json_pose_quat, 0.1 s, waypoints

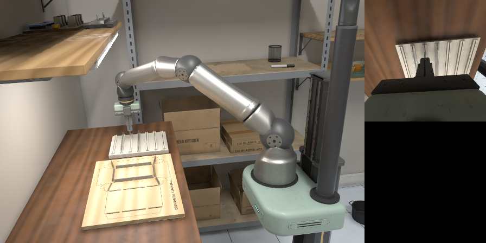R 563 -412 968, 0 0 -100, -100 0 0, 1. Base. Camera 456 963 1515, -9 -93 -36, -99 12 -5
{"arm": {"position": [0.563, -0.412, 0.968], "rotation": [0.000, 0.708, -0.706, -0.001], "gripper": 0.001}, "base": [0.000, 0.000, 0.000]}

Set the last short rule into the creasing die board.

{"arm": {"position": [0.570, -0.373, 0.980], "gripper": 0.000}, "base": [0.000, -0.001, 0.000]}
